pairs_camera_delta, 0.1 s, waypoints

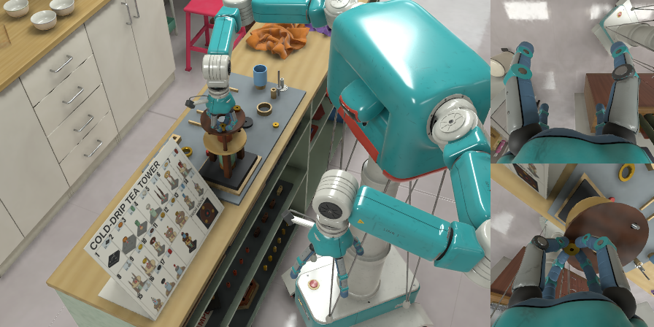R -67 -115 1544, 5 68 73, 50 -65 57, 18, tips 0 -16 122, 15 0 122, 0 15 122, -16 0 122. L 167 200 1040, 5 68 73, -34 -68 65, 126, tips 0 73 123, 73 0 123, 0 -73 123, -73 0 123. Base. Camera 2118, -5 -68 -73

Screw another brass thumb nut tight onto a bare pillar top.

R: position x=+0 y=+0 z=+0 rotation rx=+1.4 ry=+19.7 rz=+21.2 grip=-15 thumb thumb_x=+0 thumb_y=+12 thumb_z=-6 index index_x=-16 index_y=+0 index_z=-8 middle middle_x=+0 middle_y=-17 middle_z=-9 ring ring_x=+18 ring_y=+0 ring_z=-9 | L: position x=+0 y=+0 z=+0 rotation rx=+0.0 ry=-0.1 rz=+0.2 | base forward=+0 left=+0 turn_left=+0.0
